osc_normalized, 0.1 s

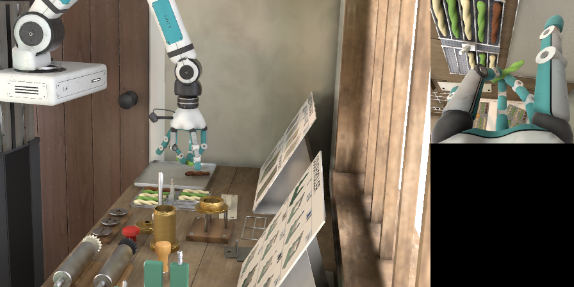R 478 83 918, 1 -1 -100, 59 81 0, 11, tips 0 -14 146, 100 -33 140, 8 11 146, -8 11 145, -98 -32 141. Base. Camera 1112 -1691 1423, -29 93 -24, 95 30 2

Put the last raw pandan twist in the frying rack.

[0.015, -0.039, 0.000, -0.005, -0.002, -0.195, 1.00, 0.000, 0.000, 0.000, 0.000, 0.000, 0.000, 0.000, 0.000, 0.000, 0.000, 0.000, 0.000, 0.000, 0.000, 0.000, 0.000, 0.000, 0.000]
